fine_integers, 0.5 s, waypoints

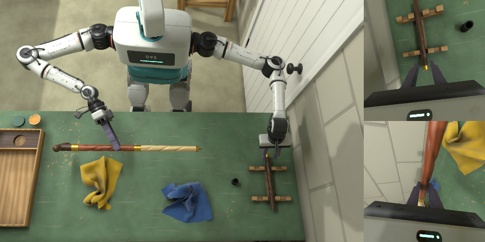R 529 -110 191, 80 52 -31, -35 -2 -94, 26. L 485 573 72, 20 14 -97, 7 -99 -13, 39. Base. Camera 878 144 1413, -37 1 -93, -7 100 3
52932,-10979,19112,-16072,10527,-5578,2584,48466,57302,7231,-29933,-805,-3027,3949,0,0,0

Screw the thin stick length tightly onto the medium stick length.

52901,-10974,19233,-16063,10499,-5610,0,49475,58001,2418,-29916,-941,-3051,3949,-2,0,0
